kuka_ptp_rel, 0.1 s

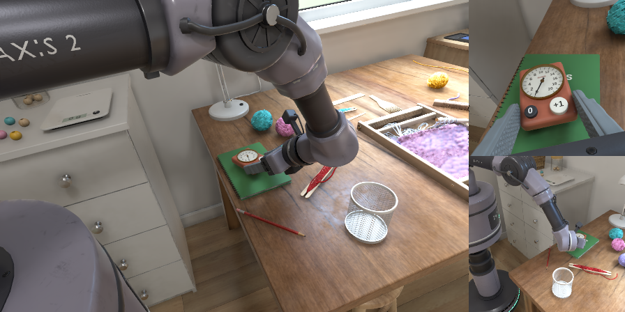R joints 26 86 62 45 72 17, 598 -44 796, 30 74 -60, 93 -38 0, 69. Torso joints 209. Camera 91 -284 1238, 68 43 -59, 45 -89 -12

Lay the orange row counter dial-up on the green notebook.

PTP_REL {A1 0.00, A2 0.56, A3 -0.58, A4 0.00, A5 0.00, A6 0.01}
GRIP(59.1)
